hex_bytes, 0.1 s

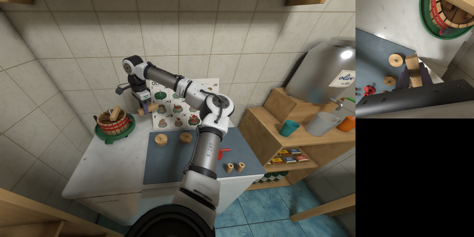R -173 373 496, 1 100 0, -64 1 77, 25. Base. Head -8 41. Camera 552, 0 65 76, 100 0 0

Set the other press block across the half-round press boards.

8C990A7C37FF81E6BCFFF800800800800800
